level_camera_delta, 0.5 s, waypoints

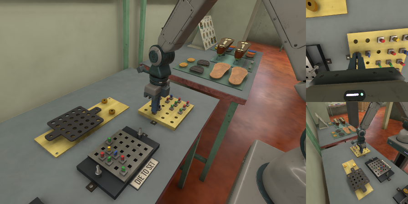R 46 405 565, 0 100 0, 54 0 84, 4. Base. Camera 448, 5 55 83, 100 -9 0

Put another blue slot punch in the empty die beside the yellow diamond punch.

R480440470500500500496 B500500500
